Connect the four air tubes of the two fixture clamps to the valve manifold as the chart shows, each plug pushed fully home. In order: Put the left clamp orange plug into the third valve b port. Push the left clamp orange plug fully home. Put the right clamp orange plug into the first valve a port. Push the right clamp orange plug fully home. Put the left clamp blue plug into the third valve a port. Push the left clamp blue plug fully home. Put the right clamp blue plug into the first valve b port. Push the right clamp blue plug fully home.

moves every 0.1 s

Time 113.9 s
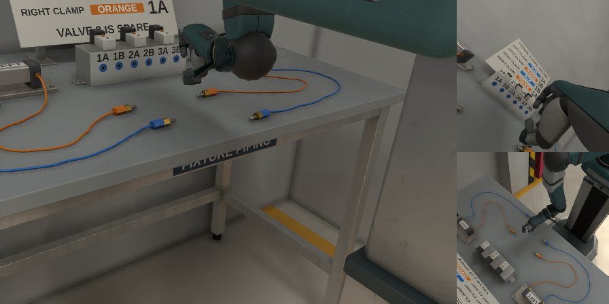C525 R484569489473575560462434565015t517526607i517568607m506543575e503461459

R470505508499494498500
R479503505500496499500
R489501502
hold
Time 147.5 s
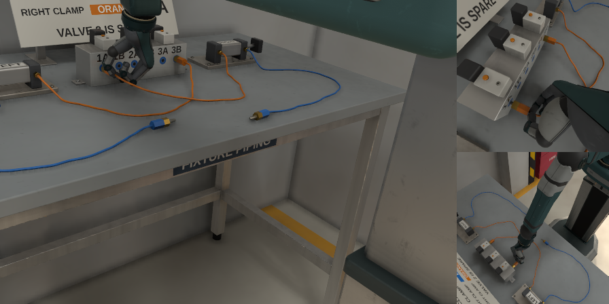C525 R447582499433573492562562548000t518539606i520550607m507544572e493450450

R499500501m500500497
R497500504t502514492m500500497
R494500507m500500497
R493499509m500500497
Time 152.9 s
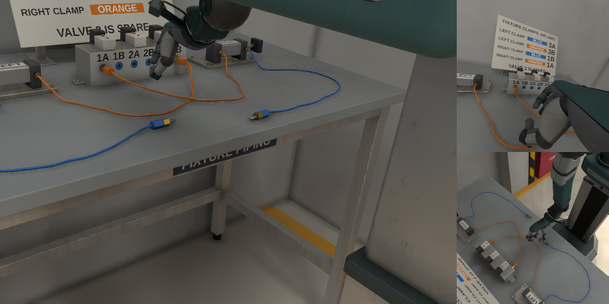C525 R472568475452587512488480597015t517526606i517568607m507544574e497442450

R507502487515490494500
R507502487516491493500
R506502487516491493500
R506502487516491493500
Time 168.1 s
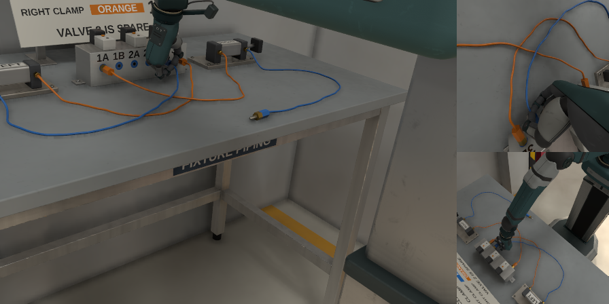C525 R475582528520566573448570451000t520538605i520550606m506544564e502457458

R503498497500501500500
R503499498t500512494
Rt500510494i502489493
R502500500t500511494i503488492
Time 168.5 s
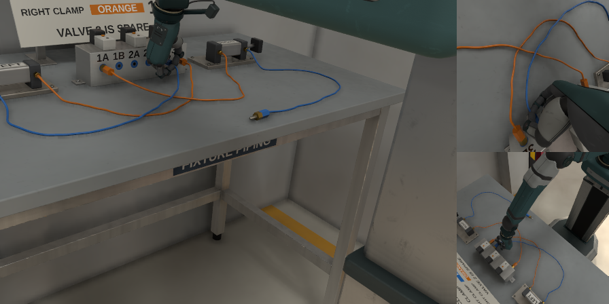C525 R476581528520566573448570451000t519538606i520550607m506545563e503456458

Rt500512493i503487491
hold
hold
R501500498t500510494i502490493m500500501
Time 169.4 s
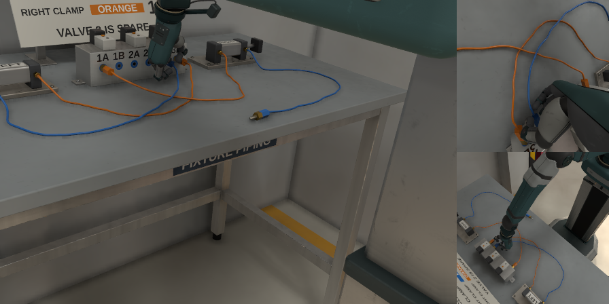C525 R477581528521566572448570451012t517528607i517566608m506543572e503456458

Rt500498499i500502500m500501502
Ri500499500
R499496496
R496489491500499500500
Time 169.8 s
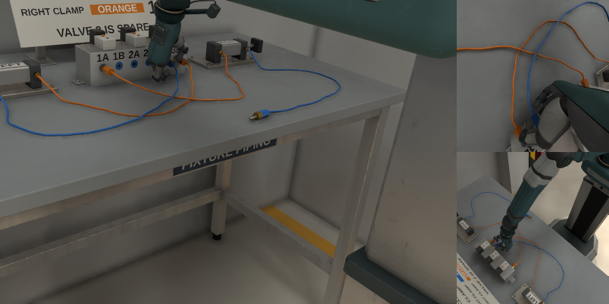C525 R476581527521566572448570451015t517526606i517568608m506544574e503455458

R497480484501499501500
R504473478501501501500
R510474477502506504500
R513483480504511507500
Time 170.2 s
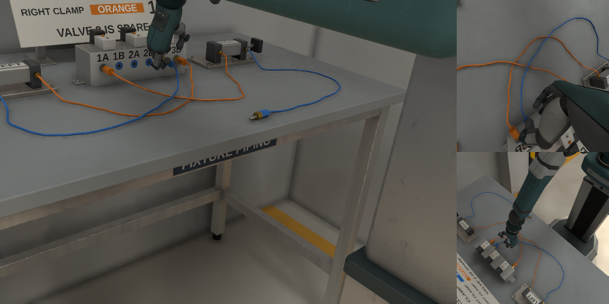C525 R477571519520565573445569454015t517526606i517568608m506544574e503442454

R514493484505514509500
R513498486506515510500
R513499487506515510500
R513499487506514510500
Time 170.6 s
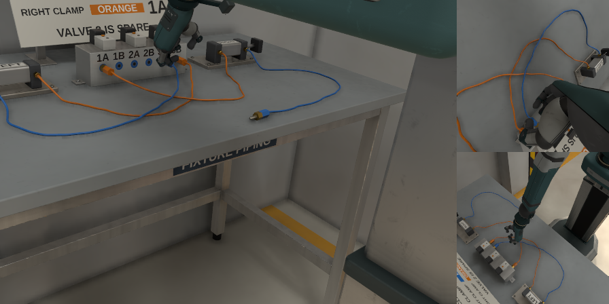C525 R484569513527563573427563473015t517526606i517568608m506544574e505436453

R513499487505514511500
R513499487505514511500
R513498488505514512500
R513498488505514512500
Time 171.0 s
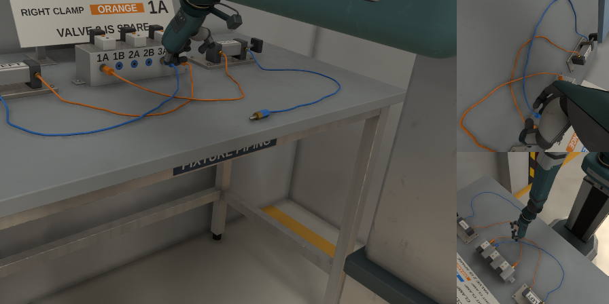C525 R489568508532563571414551493015t517526606i517568608m506544574e508434453

R513499487505513512500
R513499487505513512500
R514499487505513513500
R514499488505513513500
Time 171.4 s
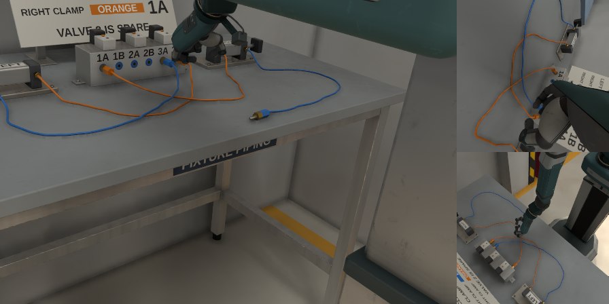C525 R495568502533565569407533514015t517526606i517568608m506544574e509434454

R514500488505512513500
R514500488505512513500
R514501487505512514500
R514501487505512514500
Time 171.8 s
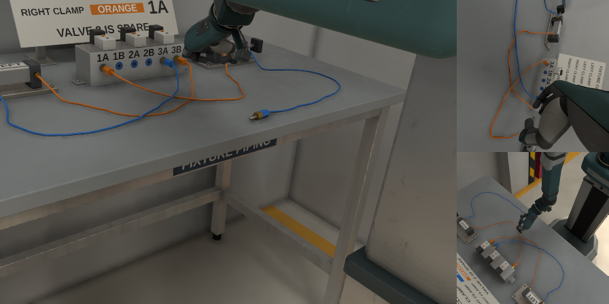C525 R501568497532567567406513532015t517526606i517568608m506544574e511437456

R514501487506511514500
R514501488506511514500
R514501488505511515500
R514501488505510515500
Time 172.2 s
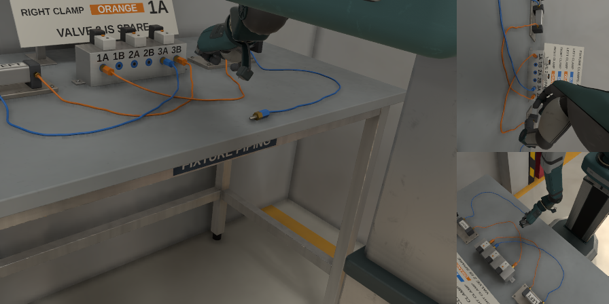C525 R506568492528570566413490547015t517526606i517568608m506544574e514444460

R514501487506510515500
R514501487506510515500
R515502487506509515500
R515502487506509515500
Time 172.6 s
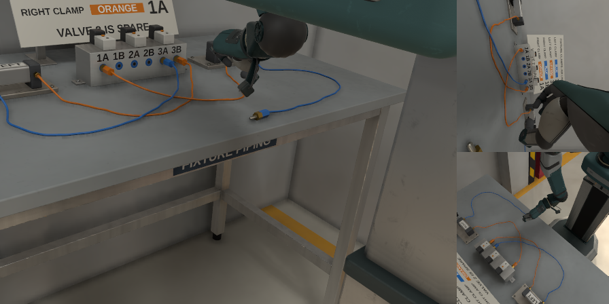C525 R512569487521571567425468558015t517526606i517568608m506544574e517453463

R514501488506508515500
R513501489506507514500
R511502490505506511500
R509501492504505509500
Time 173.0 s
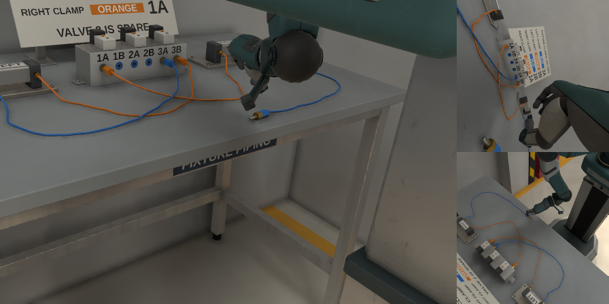C525 R517569482515570570440450562015t517526606i517568608m506544574e521464466

R506501495503503506500
hold
hold
R500500500500500500500
hold
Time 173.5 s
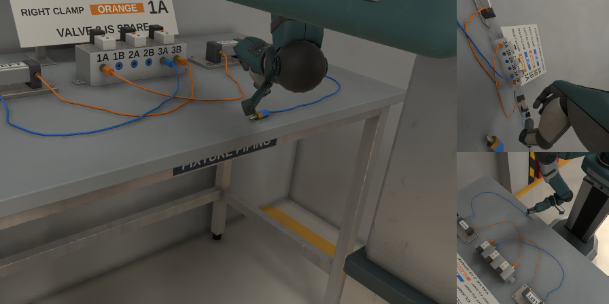C525 R519569481513569571445445563015t517526606i517568608m506544574e522467466

R502502501498500498500
R504506502494500494500
R507510503490499491500
R508513504487499489500
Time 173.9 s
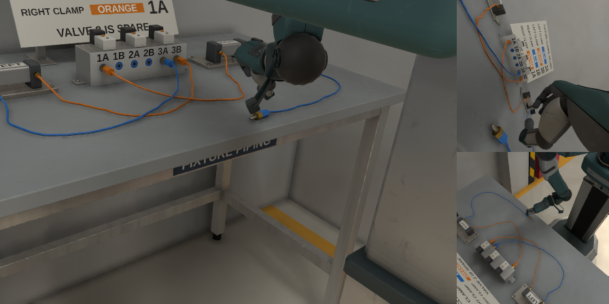C525 R521573482519574565439457567015t517526606i517568608m506544574e523464466

R509515504486498488500
R510515505485497487500
R510515505485497488500
R510515504485497489500
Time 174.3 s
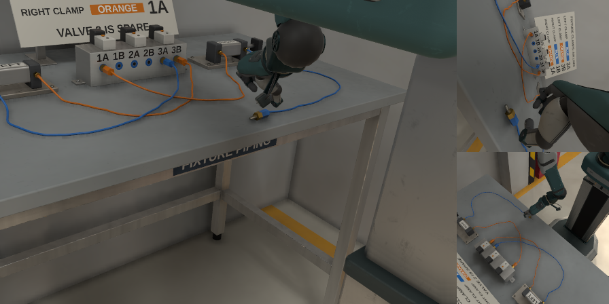C525 R525579484532580550431483570015t517526606i517568608m506544574e526456466

R509517503486497490500
R507520503489497493500
R504521502493498496500
R501518501497499498500
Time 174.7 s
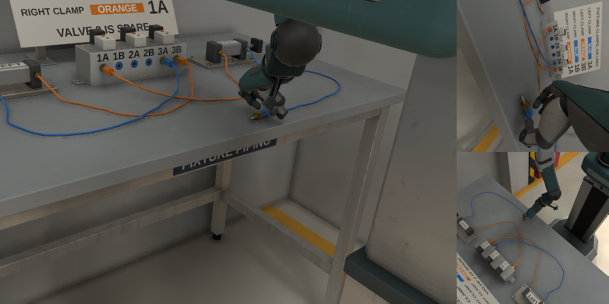C525 R528588485538583541428499569015t517526606i517568608m506544574e528456466

R500511500
R500505499
hold
hold
Rt500504500i500496500
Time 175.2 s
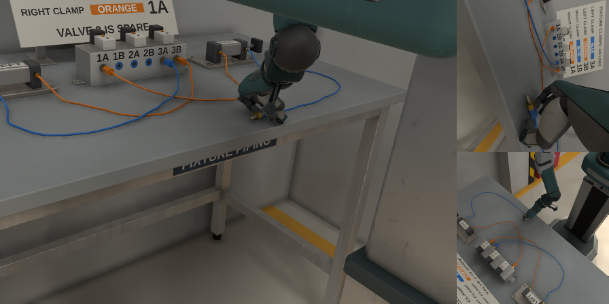C525 R528590484538583541427500569015t517526606i517568607m506544574e528458467

hold
Ri501496500
Rt501503501i501496501
Ri501496501
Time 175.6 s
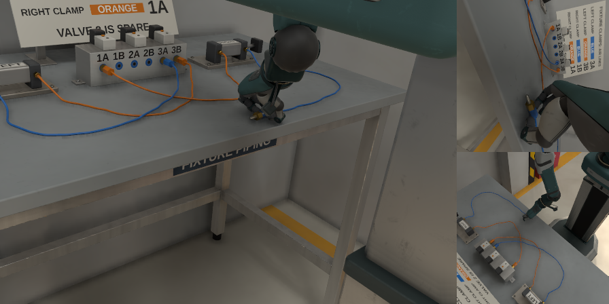C525 R528590484538583541427500569009t517530606i518564607m506544574e528458466

Rt500498500i500496501
Rt500496500i500495501
R500502500i500495500
hold
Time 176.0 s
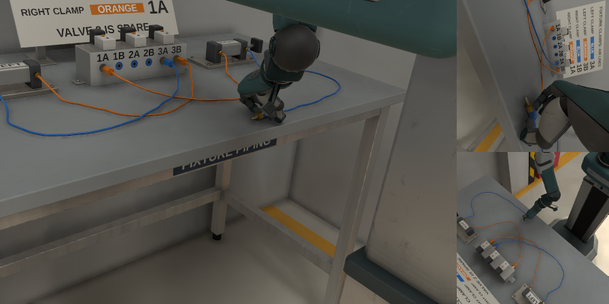C525 R528590485538583541427500569009t517527606i518559607m506544574e528458466

Ri500495500
hold
Ri500496501
Rt500502499i500500499m500500499
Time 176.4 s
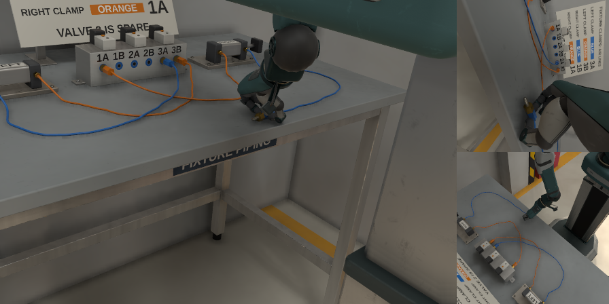C525 R528589485538583541427500569008t517527607i519556607m506544574e528458466

Rt500503499m500500497
R501502499499502501500t500504499i500499500
R501501500497504504500t501502500m500500497
R501501500495508507500m500500497
